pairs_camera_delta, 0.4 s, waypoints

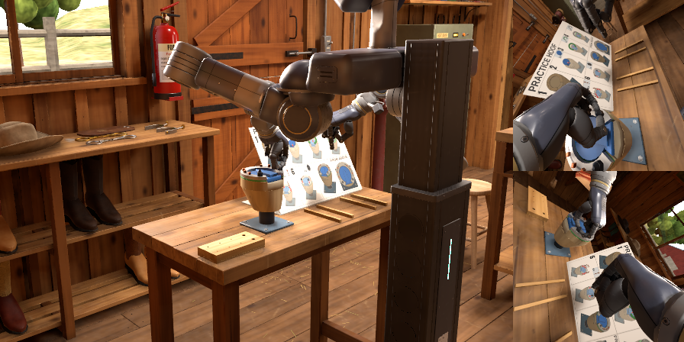R 242 -80 1798, -16 89 42, -99 -14 -10, 0, tips 21 44 80, 17 48 125, 7 44 74, -10 40 66, -22 39 60. L 68 -3 1705, 1 97 25, -40 23 -89, 3, tips 19 -33 106, 19 -59 108, 6 -44 66, -10 -42 58, -22 -41 53. Base. Camera 1394, -1 -97 -25

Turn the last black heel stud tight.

R: position x=-1 y=+0 z=+0 rotation rx=+0.0 ry=+0.0 rz=-0.1 thumb thumb_x=+0 thumb_y=+0 thumb_z=+0 index index_x=+0 index_y=+0 index_z=+0 middle middle_x=+0 middle_y=+0 middle_z=+0 ring ring_x=+0 ring_y=+0 ring_z=+0 little little_x=+0 little_y=+0 little_z=+0 | L: position x=+0 y=+0 z=+2 rotation rx=+0.1 ry=+26.8 rz=+6.9 grip=-3 thumb thumb_x=+0 thumb_y=-1 thumb_z=-1 index index_x=+1 index_y=+3 index_z=-2 middle middle_x=+0 middle_y=+0 middle_z=+1 ring ring_x=+0 ring_y=+0 ring_z=+2 little little_x=+0 little_y=+0 little_z=+1 | base forward=+0 left=+0 turn_left=+0.0
